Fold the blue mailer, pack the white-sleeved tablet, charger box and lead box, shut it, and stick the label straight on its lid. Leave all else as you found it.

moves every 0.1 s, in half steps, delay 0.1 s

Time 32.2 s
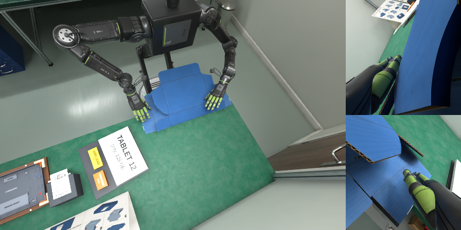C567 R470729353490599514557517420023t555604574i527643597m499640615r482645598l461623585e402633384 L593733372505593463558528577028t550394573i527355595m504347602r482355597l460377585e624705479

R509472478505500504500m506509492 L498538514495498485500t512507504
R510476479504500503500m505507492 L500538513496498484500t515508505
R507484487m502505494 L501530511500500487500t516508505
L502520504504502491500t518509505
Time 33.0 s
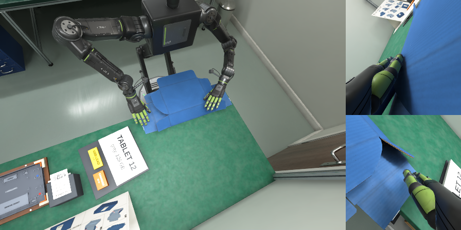C567 R472723347488598517555521419030t555604574i527643597m504653602r482645598l461623585e409623381 L593733372503593464558527577032t558397574i527355595m504347602r482355597l460377585e624704478

L521458435517508520500t504504503
L524466432513506516500t500502502
L526478433507504510500t496497498
L527488435503502505500t494494497
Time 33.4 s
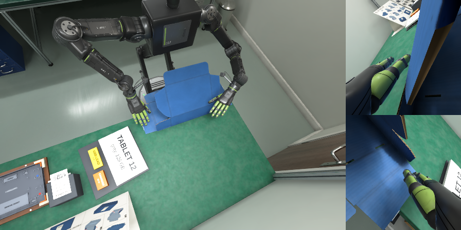C567 R472723347488598517555521419030t555604574i527643597m504653602r482645598l461623585e408623381 L597725358487597478559526577039t567404579i526355595m504347602r482355597l460377585e625700458

L527500435t494494496
L529506443499498498500t495496497
L536500470504492495500t494496499
L546490501508488494500
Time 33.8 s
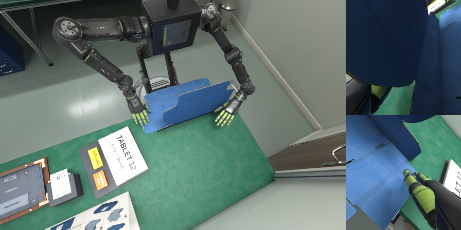C567 R472723347488598517555521419030t555604574i527643597m504653602r482645598l461623585e408623381 L604725344484597480559526577033t560398575i526355595m504347602r482355597l460377585e622697443

L556478535513482491500
L561468559517478489500
L564462568520476490500
L564464568520476490500
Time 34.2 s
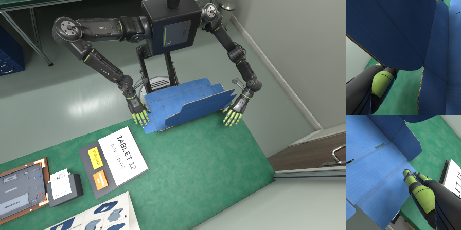C567 R472723347488598517555521419030t555604574i527643597m504653602r482645598l461623585e408623381 L615721350492599488549514586030t556396574i526355595m504347602r482355597l460377585e627692447

L559468568518476491500
L551474570516478492500
L528488578512482494500
L501502587507484496500
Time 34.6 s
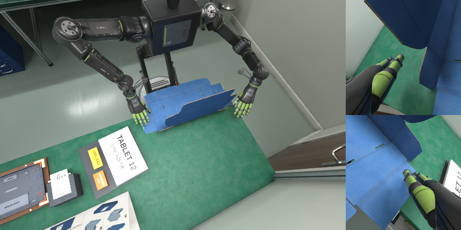C567 R472723347488598517555521419030t555604574i527643597m504653602r482645598l461623585e408623381 L629714365500600501533499594030t556396574i526355595m504347602r482355597l460377585e634686458

L482514592504486498500
L474518594503488501500
L472522595501488502500
L472524595501488502500
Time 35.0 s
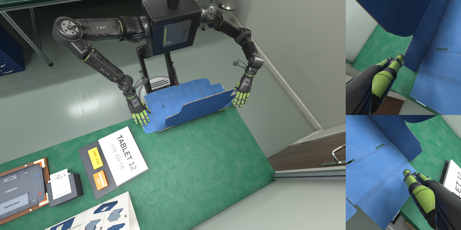C567 R472723347488598517555521419030t555604574i527643597m504653602r482645598l461623585e408623381 L626716385502600505522495597030t556396574i526355595m504347602r482355597l460377585e638683479

L470524596501488502500
L472520586500490500500
L482510552
L493502517
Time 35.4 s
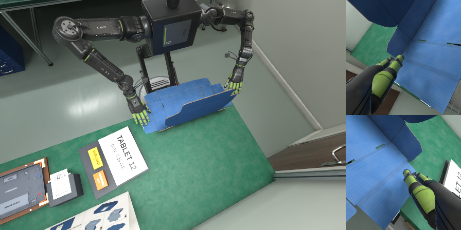C567 R472723347488598517555521419030t555604574i527643597m504653602r482645598l461623585e409623381 L620722406502600504513496599030t556396574i526355595m504347602r482355597l460377585e638666501

hold
L502500499503500501500
hold
hold
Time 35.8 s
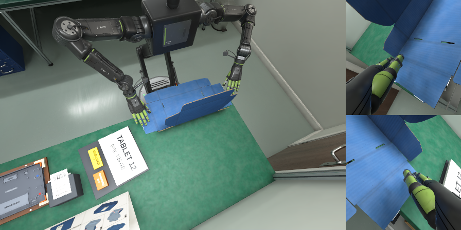C567 R472723347488598517555521419030t555604574i527643597m504653602r482645598l461623585e408623381 L619722408501600505513495599030t556396574i526355595m504347602r482355597l460377585e638662502

L498498501 B499500500
B492500498
B478499496
R496496506500500500500 B464499493
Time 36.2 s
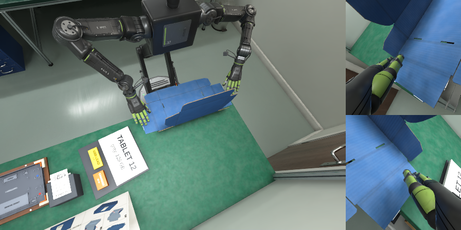C567 R471723347487598517555521419030t555604574i527643597m504653602r482645598l461623585e408623382 L619722408501600506513494599030t556396574i526355595m504347602r482355597l460377585e638663503

B453498491
B448498490
B449498490
B455498491
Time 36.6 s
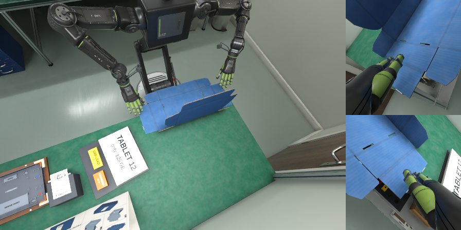C567 R459723367488598518553521418030t555604574i527643597m504653602r482645598l461623585e397623402 L608722423501600505516495599030t556396574i526355595m504347602r482355597l460377585e630661517

B467499494
B482500497
hold
hold
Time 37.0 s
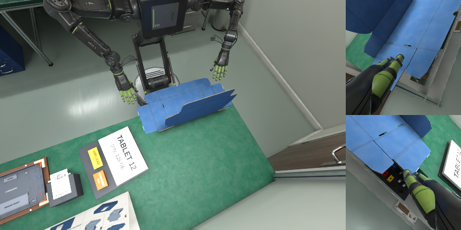C567 R450722382489598518551521417030t555604574i527643597m504653602r482645598l461623585e390623417 L600722436502600505518495598030t556396574i526355595m504347602r482355597l460377585e625663528

hold
hold
hold
hold
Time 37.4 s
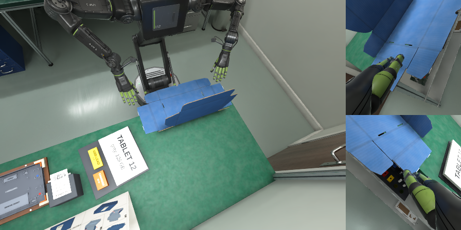C567 R451723380488598518551522417030t555604574i527643597m504653602r482645598l461623585e390623417 L601722434501600506518494598030t556396574i526355595m504347602r482355597l460377585e625663528

hold
hold
hold
R500490500e500490500 L500490500e500490500
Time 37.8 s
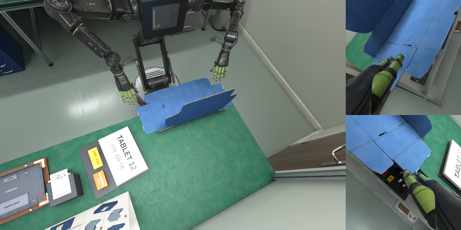C567 R451723381488598518551521417030t555604574i527643597m504653602r482645598l461623585e389623418 L601722434501600505518495598030t556396574i526355595m504347602r482355597l460377585e625663528

R498472501e500474500 L498472501e500474500
R500458500e500460500 L500458500e500460500
R500452500e501454502 L500454500e500456500
R498456501e501456502 L500454500e500458500
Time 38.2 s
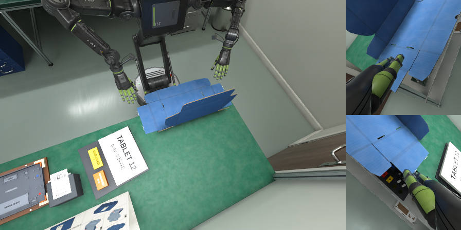C567 R451717380488598518551521417030t555604574i527643597m504653602r482645598l461623585e390618418 L601717434501600505518495598030t556396574i526355595m504347602r482355597l460377585e625657528

R499464503e499466498 L499464503e500464500
R501480502e498482496 L499480503e500478500
hold
hold
